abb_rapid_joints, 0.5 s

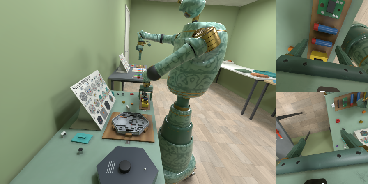R joints 96 72 -90 118 129 -113 83, 382 -345 346, 0 0 -100, 1 100 0, 110. L joints 55 0 -101 80 80 -91 26, 309 -61 40, 1 1 -100, -100 -1 -1, 87. Torso joints 452. Base. Camera 356 948 512, 2 -92 -38, -100 -4 6
T_ROB_R: MoveAbsJ [95.8,72.2,-89.5,118.1,129.3,-113.2,83.5], vmax, fine, tool0;
T_ROB_R: g_MoveTo 110.0;
T_ROB_L: MoveAbsJ [54.9,-0.3,-101.2,80.2,79.7,-90.5,26.4], vmax, fine, tool0;
T_ROB_L: g_MoveTo 87.0;
Set_torso [452.2];
Set_base [0.0,0.0,0.0];

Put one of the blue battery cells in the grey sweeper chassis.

T_ROB_L: MoveAbsJ [53.8,-0.8,-101.2,77.6,78.6,-88.7,24.3], vmax, fine, tool0;
Set_base [0.1,-0.2,0.0];
